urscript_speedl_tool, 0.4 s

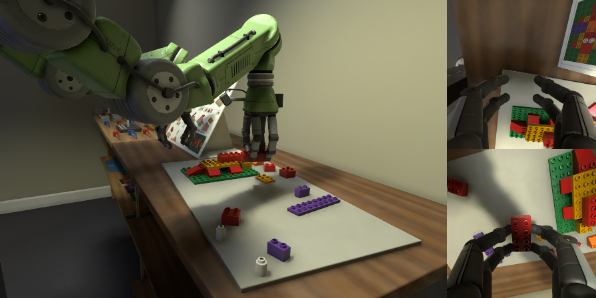R 82 165 671, 0 100 -1, -17 1 98, 25, tips 18 -21 146, 18 21 146, -18 21 146, -18 -21 146. L -148 193 913, 0 100 0, 87 0 49, 41, tips 18 28 147, 18 -29 147, -18 -28 147, -18 29 147. Base. Camera 1018, 0 23 97, 100 0 0

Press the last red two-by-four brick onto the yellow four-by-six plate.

speedl(in_tool([0.136, 0.207, 0.003, 0.00, -0.01, -0.36]), a=5) # right
rq_move(234) # right
set_thumb([0.000, 0.000, 0.000]) # right
set_index([0.000, 0.000, 0.000]) # right
set_middle([0.000, 0.000, 0.000]) # right
set_ring([0.000, 0.000, 0.000]) # right
speedl(in_tool([0.001, 0.000, 0.000, 0.00, 0.00, 0.00]), a=5) # left
rq_move(172) # left
set_thumb([0.000, 0.000, 0.000]) # left
set_index([0.000, 0.000, 0.000]) # left
set_middle([0.000, 0.000, 0.000]) # left
set_ring([0.000, 0.000, 0.000]) # left
set_base([0.000, 0.000, 0.000])
